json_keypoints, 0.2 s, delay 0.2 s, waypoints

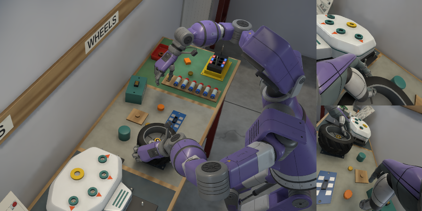R 519 -228 1022, -1 0 -100, 67 74 0, 33, tips 15 14 125, 15 79 125, 6 43 74, -10 40 66. L 537 124 958, 33 -67 -67, -76 -60 23, 23, tips 16 -28 123, 22 -64 125, 4 -69 125, -12 -68 121. Base. Camera 369 1076 2149, 9 -71 -70, -98 -19 7
{"right": {"points": [519.3, -228.4, 1141.7, 500.8, -247.7, 1021.8, 536.3, -208.8, 1021.7], "thumb": [15.1, 13.7, 124.6], "index": [14.8, 79.3, 125.1], "middle": [5.9, 43.4, 74.0], "ring": [-9.9, 40.2, 66.1]}, "left": {"points": [497.3, 203.6, 1038.1, 520.4, 110.6, 962.8, 553.2, 136.5, 953.0], "thumb": [15.9, -28.5, 123.5], "index": [21.8, -64.1, 125.1], "middle": [4.3, -68.5, 125.0], "ring": [-12.4, -67.8, 120.5]}, "base": [0.0, 0.0, 0.000]}

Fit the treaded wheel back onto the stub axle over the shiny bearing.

{"right": {"points": [519.6, -228.0, 1142.5, 501.2, -246.5, 1022.4, 536.7, -208.1, 1022.5], "thumb": [15.2, 13.3, 124.6], "index": [14.8, 78.7, 125.1], "middle": [6.2, 43.5, 73.0], "ring": [-9.9, 40.4, 65.2]}, "left": {"points": [498.8, 205.2, 1029.3, 526.0, 115.0, 953.5, 547.6, 132.1, 946.3], "thumb": [27.3, -77.6, 94.5], "index": [19.5, -31.2, 108.1], "middle": [4.8, -49.3, 116.3], "ring": [-12.5, -60.7, 117.9]}, "base": [-0.2, -0.1, 0.000]}
